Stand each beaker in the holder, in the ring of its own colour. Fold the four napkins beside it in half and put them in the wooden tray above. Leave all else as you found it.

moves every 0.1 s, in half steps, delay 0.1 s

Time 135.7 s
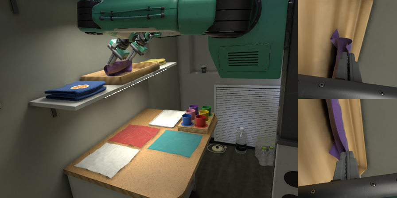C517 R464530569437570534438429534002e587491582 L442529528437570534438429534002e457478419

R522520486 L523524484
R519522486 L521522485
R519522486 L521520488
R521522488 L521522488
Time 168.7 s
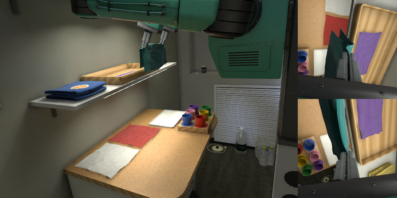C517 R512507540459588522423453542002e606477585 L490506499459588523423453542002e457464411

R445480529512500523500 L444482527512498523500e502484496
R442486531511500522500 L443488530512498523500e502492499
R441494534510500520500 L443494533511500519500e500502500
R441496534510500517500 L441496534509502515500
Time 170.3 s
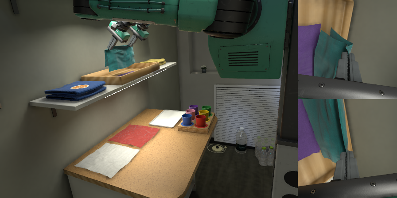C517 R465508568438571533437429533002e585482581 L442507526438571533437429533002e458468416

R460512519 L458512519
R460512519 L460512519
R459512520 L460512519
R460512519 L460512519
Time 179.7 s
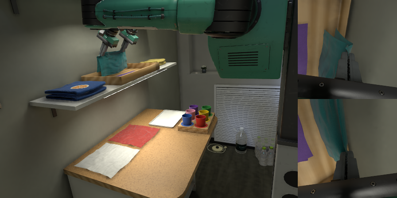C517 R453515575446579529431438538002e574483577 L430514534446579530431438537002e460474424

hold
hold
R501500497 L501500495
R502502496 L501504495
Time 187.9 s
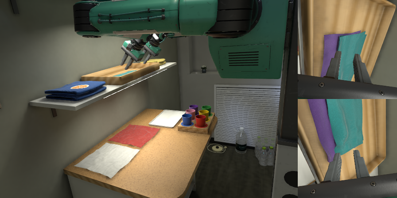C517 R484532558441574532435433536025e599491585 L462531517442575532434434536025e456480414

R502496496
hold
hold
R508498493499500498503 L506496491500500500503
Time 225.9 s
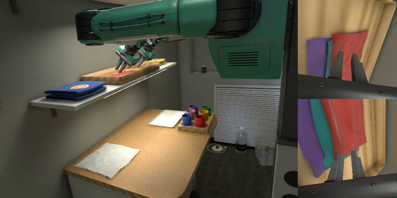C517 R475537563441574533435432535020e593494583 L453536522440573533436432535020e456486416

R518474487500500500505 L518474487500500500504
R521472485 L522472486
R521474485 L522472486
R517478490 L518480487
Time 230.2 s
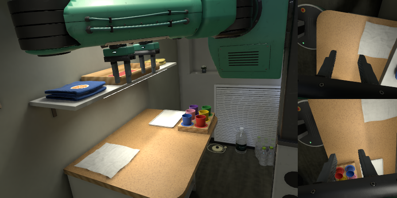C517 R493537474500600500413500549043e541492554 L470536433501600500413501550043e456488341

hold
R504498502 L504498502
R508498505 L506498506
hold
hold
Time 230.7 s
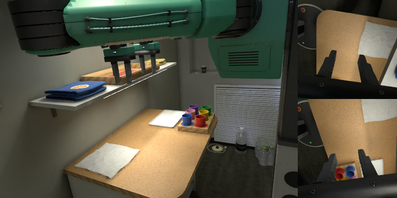C517 R494537475500600500413500549043e542492555 L471536434501600500413500550043e456488342

hold
hold
R503500501 L503500501
R503504501e500506500 L504504502e498504504
R503510501e500512500 L505510501e498510504
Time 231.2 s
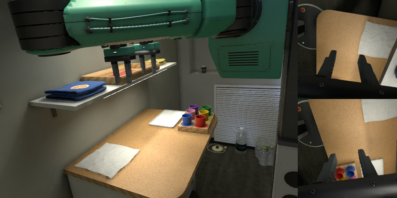C517 R494538475500600500413500549043e542492555 L471537434501600500413500550043e456488342

R503516501e499520498 L504516500e499520503
R503524501e500528500 L503524501e499528503
R503532501e500536500 L503532501e499534503
R503538501e500542500 L503538501e499540503
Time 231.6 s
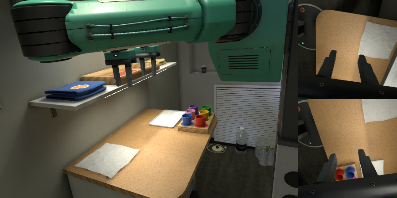C517 R494542475500600500413500549043e541498555 L471542434501600500413500550043e456493342

R504544502e500544500 L503542501e499544503
R505552501e500550500 L503550501e499550503
R504548500e500550500 L503548501e499550503
R503546501e499548498 L503546501e499548503
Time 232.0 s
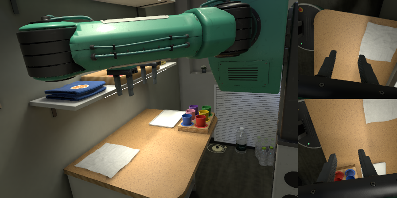C517 R494553475500600500413500549043e542507555 L471552434501600500413500550043e456503342

R503544501e500548500 L504544500e499546503
R503546501e500548500 L504546500e499548503
R503542501e500548500 L503542501e498548504
R503546501e500550500 L503546501e498548504
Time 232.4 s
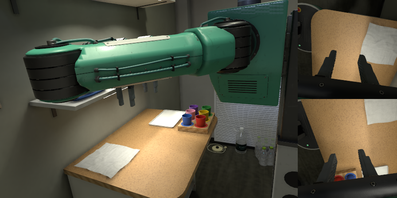C517 R494563475500600500413500549043e542518555 L471562434501600500413500550043e456513342

R503546501e500548500 L503546501e498548504
R504546500e500548500 L503544501e499548503
R504544500e500548500 L503542501e499546503
R503542501e500546500 L504542500e498546504
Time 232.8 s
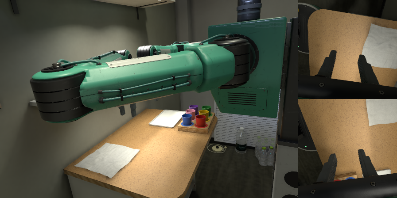C517 R494573475500600500413500549043e542528555 L471572434501600500413500550043e456523342

R503542501e500546500 L504542500e498546504
R503544501e500548500 L503544501e498548504
R503546501e500548500 L503544501e498548504
R503544501e500548500 L503546501e498548504
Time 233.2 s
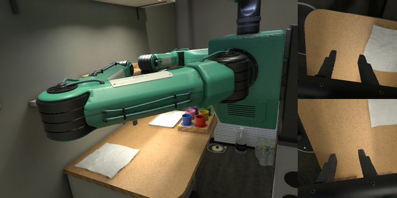C517 R494584475500600500413500549043e542537555 L471583434501600500413500550043e456533342

R503544501e500548500 L503546501e498548504
R503544501e500548500 L503544501e498548504
R503544501e500548500 L503542501e499548503
R503546501e500550500 L503546501e499548503
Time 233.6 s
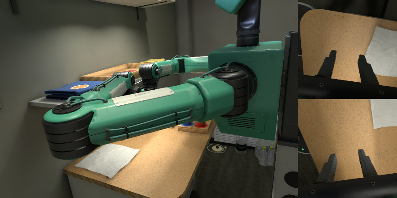C517 R494592475500600500413500549043e542547555 L471592434501600500413500550043e456543342

R503546501e500548500 L503546501e499548503
R503546501e500548500 L503544501e499548503
R503544501e500548500 L503542501e499546503
R503544501e500548500 L503544501e499546503
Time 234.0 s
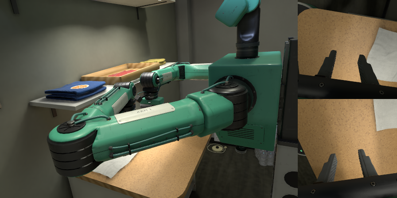C517 R494603475500600500413500549043e542558555 L471602434501600500413500550043e456553342

R503544501e500548500 L503544501e499548503
R503544501e500548500 L503544501e499548503
R503544501e500548500 L503544501e499548503
R503542501e500546500 L503542501e499546503
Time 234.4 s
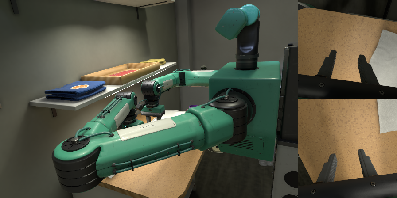C517 R494612475500600500413500549043e542568555 L471612434501600500413500550043e456563342

R503538501e500544500 L503538501e499544503
R503532501e500540500 L503530501e499540503
R503524501e500530500 L503522501e499532503
R503516501e500520500 L503516501e499520503
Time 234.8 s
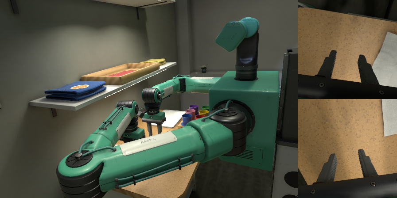C517 R494620475500600500413500549043e542575555 L471619434501600500413501550043e456571342

R503508501 L503510501e498510504
hold
hold
hold
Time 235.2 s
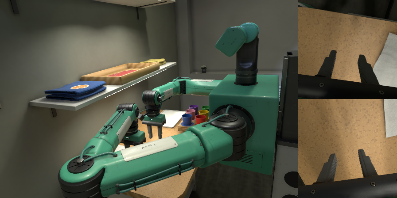C517 R494622475500600500413500549043e541577555 L471621434501600500413501550043e456572342

hold
R498504501 L498502501
R493508504 L493508504
R485516507 L485516507
R476522510 L477520509
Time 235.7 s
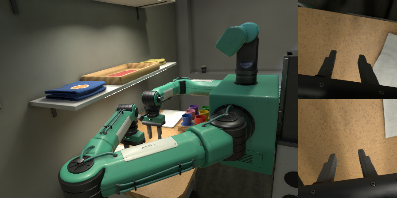C517 R493623475500600500413500549043e541578555 L470623435501600500413500549043e455573343

R466528514 L465528512499500503500
R461532517 L458532516
R454532521 L453532519
R449528524 L449526524
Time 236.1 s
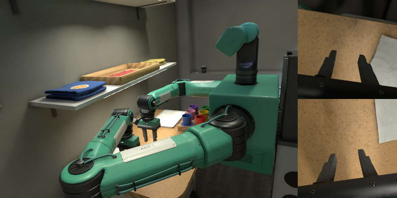C517 R485630478500600500413500549043e540581553 L461629437500600500413500549043e455576345

R445522529500502500500 L444520527
R443516533 L442514531
R439510535 L439512535
R439508535 L439510535e489500540
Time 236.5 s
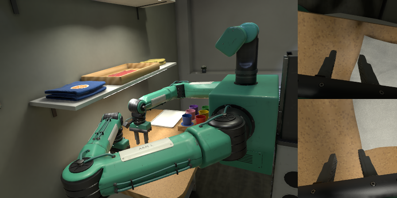C517 R472634485501600500413500550043e538582550 L449633443500600500413500550043e453578351

R437508536 L437508536
R437508536 L439506535
R443508533 L443508533
R447508532 L444508532
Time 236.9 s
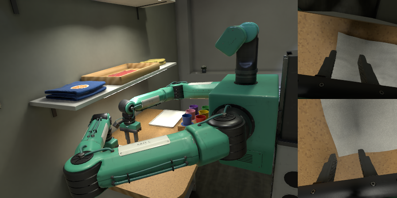C517 R458636492501600500413501550043e534582546 L435635451500600500413500550043e451579360

R450508530 L450508530
R454508528 L454508528
R459510525 L459508525
R463510525 L462508523e495498538
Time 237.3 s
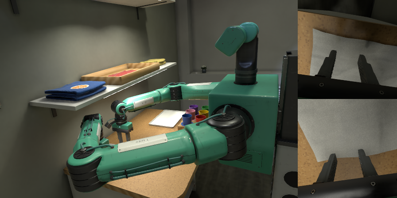C517 R447639499501600500413500550043e531582541 L423638458501600500413500550043e450580368

R472508519 L472508519e496496533
R477504516 L477504516e499506529
R485502509 L485502509e499506522
R491502505 L492502507
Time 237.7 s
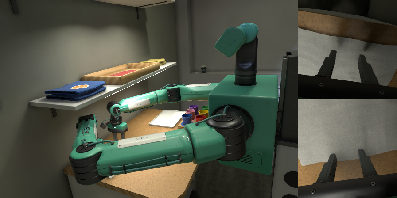C517 R441640502500600500413500550043e528582537 L418639461500600500413500550043e449580373

R498500504 L498500504
hold
hold
R503502501 L503500498
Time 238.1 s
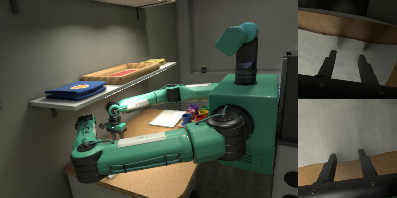C517 R440641503500600500413500550043e528583536 L417640462500600500413500550043e449580373

R503506501498498501500 L504506500
R503512501 L504512500498498501500
R504516500 L505518501
R504520500500498500500 L506518499
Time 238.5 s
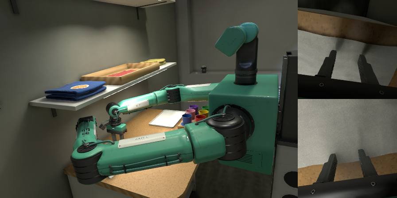C517 R440644503500600500413500549043e528584537 L417643462500600500413500549043e449581374

R504518500 L506518499
R504514500500498500500 L506514499500498500500
R503508501 L504510500
R503502501
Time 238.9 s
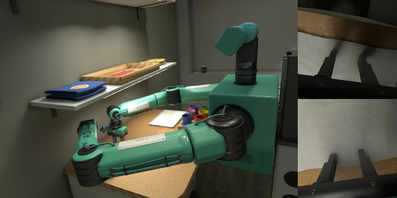C517 R441647503500600500412500548043e528586536 L418646461500600500412500548043e449583373

hold
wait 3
L503498501
R503500501 L503500501
R503504501 L503502501
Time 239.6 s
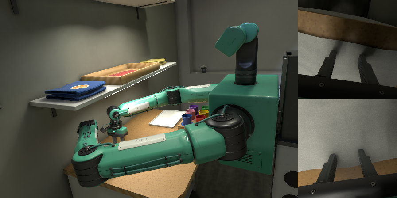C517 R441647503500600500412500548043e528586536 L418647461500600500412500548043e449583373

R503506501 L503504501
R502506499 L503506501
hold
hold
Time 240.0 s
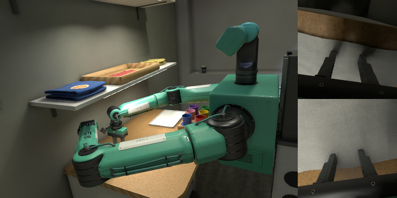C517 R441648503500600500412500548043e528586536 L418647461499600500412500548043e449583373

hold
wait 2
R502506499498500501497 L503504501500500500496
hold
R503504501
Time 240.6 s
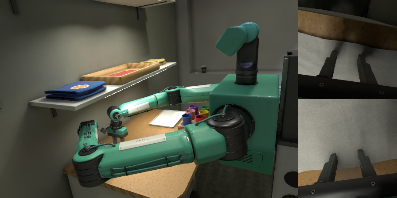C517 R441648503499600500412499548041e529586536 L418647461499600500412499548040e449583373

hold
R503504501500500500494 L503506501500500500495
hold
L502504499
hold
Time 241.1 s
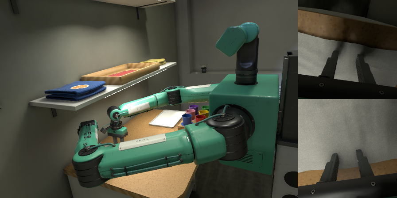C517 R441648503499600500412499548035e528586536 L418647461499600500412499548036e449583373

R503506501499500498496 L502504499500500500495
hold
R504504500
hold
R503504501500500500495 L503506501498500501495
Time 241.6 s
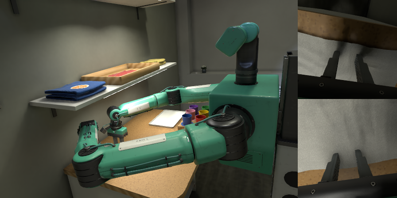C517 R441648503500600500412500548031e528586536 L418647461500600500412500548031e449583373

hold
R504506500 L503504501
hold
R504504500499500498495 L502504499500500500495
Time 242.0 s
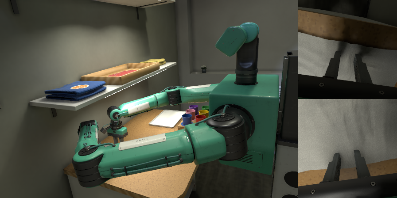C517 R441648503499600500412499548027e528586536 L418647461499600500412499548027e449583374

hold
hold
hold
R503506501500500500495 L503504501500500500495
hold
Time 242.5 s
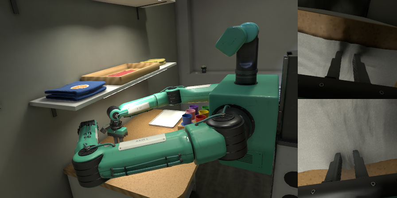C517 R441648503500600500412500548018e528586536 L418647461499600500412499548018e449583373

hold
R504504500 L500506500
R504504500497500499495 L502506499500500500495
hold
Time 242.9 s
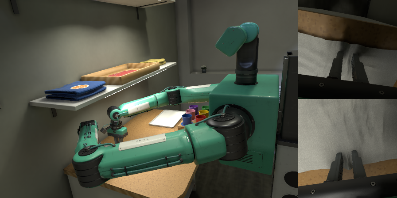C517 R441648503500600499412500548014e529586536 L418647461499600500412499548014e449583373

R503506501500500500500 L503504501
hold
R503506501500500500496 L502504499500500500496
R503504501
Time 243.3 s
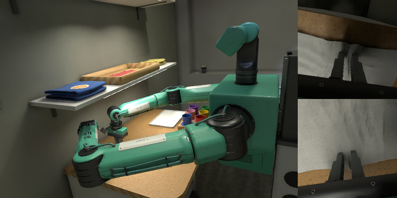C517 R441648503499600500412499548011e529586536 L418647461499600500412499548009e449584373

R503504501500500500497 L502506499
hold
R503506501 L502504499498500501497
hold
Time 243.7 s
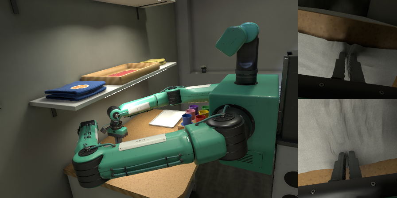C517 R441648502499600500412499548008e529586536 L418647461499600500412499548003e449584373

R503506501499500498497 L500506500500500500504
hold
R503504501 L500504500500500500495
hold
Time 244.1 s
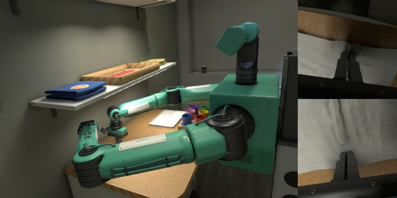C517 R441648502500600500412500548002e528586536 L418647461500600500412499548002e449584373

R503506501
L502506499
hold
L502504499
hold
R503504501
L502506499
hold
R503506501
L502504499
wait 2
L502506499
R503504501
hold
R503506501
hold
L502504499
hold
R503504501
L502506499
hold
R503506501
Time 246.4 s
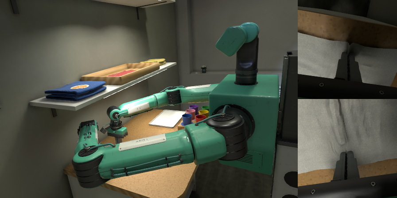C517 R441648502500600500412500548002e528586536 L418647461499600500412499548002e450584373

L502504499
hold
L502506499
hold
R503504501
hold
R503506501
hold
L502504499
hold
L502506499
R503504501
hold
R503506501
hold
L502504499
hold
R503504501 L502506499
hold
R503506501
hold
hold
hold
hold
R503504501
hold
R503506501
L502504499
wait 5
R503504501 L502502499
R503500501501500502500 L502498499
R503492501502500503500 L502492499499500503500
R503484501502500503500 L502484499500500504500
R504476502503500505500 L503474501503500505500
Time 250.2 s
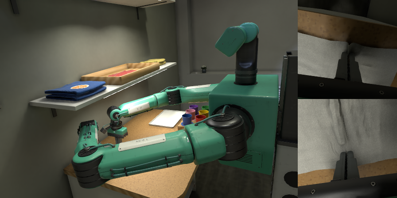C517 R440647502499600501412498548002e529585537 L418646461498600500412499548002e449583372

R505472501504498507500 L503470501504500507500
R504470500505498509500 L503470501503500510500
R503470501506500510500 L503470501505500511500
R503468501507500515500 L503468501508500514500
